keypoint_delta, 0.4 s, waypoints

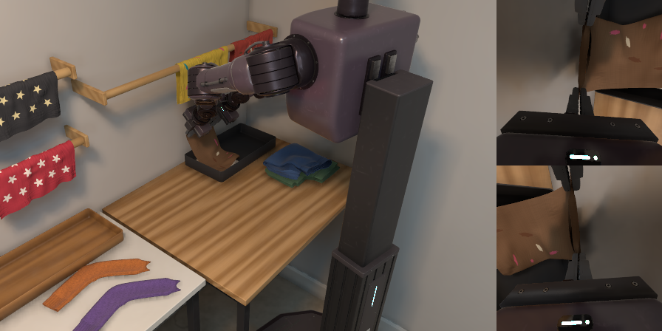R -118 879 1669, -52 79 33, -59 -61 53, 2. L -202 878 1575, -38 79 49, 59 61 -53, 3. Base. Camera 1822, 1 54 84, 100 -3 0

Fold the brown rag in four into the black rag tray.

R496498500499497505504502500 L495499502499497504504502499 B500500500
